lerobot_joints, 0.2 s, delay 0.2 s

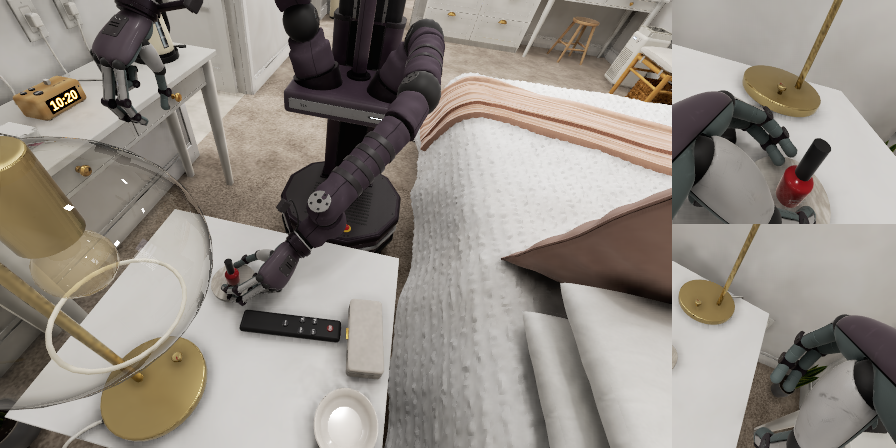R joints -7 20 -5 97 -46 33 41, 681 -304 988, 0 0 -100, 98 -22 0, 45, tips 15 12 140, 24 71 140, 6 72 141, -9 32 70, -22 32 62. L joints 3 87 30 45 38 7 -32, 818 -129 692, 12 -83 -54, -99 -13 -2, 49, tips 15 -10 140, 24 -74 141, 6 -74 140, -9 -33 69, -22 -32 61. Torso joints 428. Camera 1145 123 1298, -67 -8 -74, -21 97 8
{"right_j1.pos": -6.8, "right_j2.pos": 19.9, "right_j3.pos": -5.3, "right_j4.pos": 97.4, "right_j5.pos": -46.0, "right_j6.pos": 32.9, "right_j7.pos": 41.2, "right_grip.pos": 39, "right_thumb_x.pos": 15.0, "right_thumb_y.pos": 12.1, "right_thumb_z.pos": 139.5, "right_index_x.pos": 23.8, "right_index_y.pos": 71.5, "right_index_z.pos": 140.3, "right_middle_x.pos": 5.9, "right_middle_y.pos": 71.9, "right_middle_z.pos": 140.7, "right_ring_x.pos": -8.9, "right_ring_y.pos": 32.3, "right_ring_z.pos": 70.1, "right_little_x.pos": -22.1, "right_little_y.pos": 32.0, "right_little_z.pos": 62.5, "left_j1.pos": 3.3, "left_j2.pos": 86.5, "left_j3.pos": 30.1, "left_j4.pos": 45.1, "left_j5.pos": 38.0, "left_j6.pos": 7.0, "left_j7.pos": -31.5, "left_grip.pos": 43, "left_thumb_x.pos": 15.3, "left_thumb_y.pos": -9.7, "left_thumb_z.pos": 139.6, "left_index_x.pos": 23.9, "left_index_y.pos": -74.0, "left_index_z.pos": 140.8, "left_middle_x.pos": 6.4, "left_middle_y.pos": -73.5, "left_middle_z.pos": 140.2, "left_ring_x.pos": -8.9, "left_ring_y.pos": -32.6, "left_ring_z.pos": 68.7, "left_little_x.pos": -22.4, "left_little_y.pos": -32.2, "left_little_z.pos": 61.2, "t1.pos": 427.8}

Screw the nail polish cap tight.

{"right_j1.pos": -6.8, "right_j2.pos": 19.9, "right_j3.pos": -5.3, "right_j4.pos": 97.4, "right_j5.pos": -46.0, "right_j6.pos": 32.9, "right_j7.pos": 41.2, "right_grip.pos": 39, "right_thumb_x.pos": 14.8, "right_thumb_y.pos": 12.1, "right_thumb_z.pos": 139.6, "right_index_x.pos": 24.0, "right_index_y.pos": 71.3, "right_index_z.pos": 140.8, "right_middle_x.pos": 5.9, "right_middle_y.pos": 72.3, "right_middle_z.pos": 140.6, "right_ring_x.pos": -8.9, "right_ring_y.pos": 32.1, "right_ring_z.pos": 69.9, "right_little_x.pos": -22.1, "right_little_y.pos": 32.0, "right_little_z.pos": 62.6, "left_j1.pos": 4.4, "left_j2.pos": 85.1, "left_j3.pos": 30.6, "left_j4.pos": 47.1, "left_j5.pos": 38.1, "left_j6.pos": 6.7, "left_j7.pos": -32.1, "left_grip.pos": 43, "left_thumb_x.pos": 15.4, "left_thumb_y.pos": -9.5, "left_thumb_z.pos": 139.6, "left_index_x.pos": 23.7, "left_index_y.pos": -74.2, "left_index_z.pos": 140.9, "left_middle_x.pos": 6.5, "left_middle_y.pos": -73.6, "left_middle_z.pos": 140.2, "left_ring_x.pos": -8.9, "left_ring_y.pos": -32.1, "left_ring_z.pos": 69.9, "left_little_x.pos": -22.3, "left_little_y.pos": -32.1, "left_little_z.pos": 62.2, "t1.pos": 427.9}
